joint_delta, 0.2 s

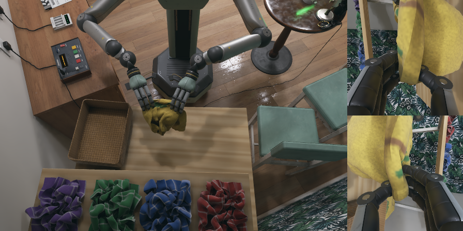R joints 61 53 -57 108 -27 -28 84, 733 -160 1014, 86 41 -32, 28 14 95, 6, tips 0 -18 146, 23 3 147, 0 6 148, -23 1 146. L joints 70 30 -70 100 -25 -45 87, 740 -25 1008, 85 -40 -33, -30 15 -94, 9, tips 0 17 145, 23 -5 147, 0 -9 148, -23 -1 147. Torso joints 633. Base. Camera 1183 -5 2008, -38 -3 -93, -2 100 -3

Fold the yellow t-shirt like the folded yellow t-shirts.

R561462503447361507561494t500515495i500493497m500489495r500495498 L529462541439344523575491t500485494i500507497m500512495r500507496 T501 B500500500
